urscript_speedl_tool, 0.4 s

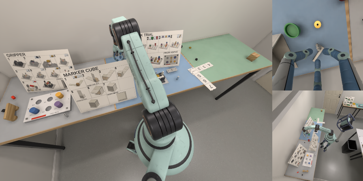R -144 620 736, 0 100 0, -85 0 53, 32, tips 0 -24 146, 21 12 146, -21 12 146. Base. Head -63 57. Camera 708, 0 84 54, 100 0 0

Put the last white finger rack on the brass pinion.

speedl(in_tool([-0.004, 0.009, 0.055, 0.00, 0.00, 0.00]), a=5)
rq_move(198)
set_thumb([0.000, 0.000, 0.000])
set_index([0.000, 0.000, 0.000])
set_middle([0.000, 0.000, 0.000])
set_base([0.000, 0.000, 0.000])
set_head([0.00, 0.00])
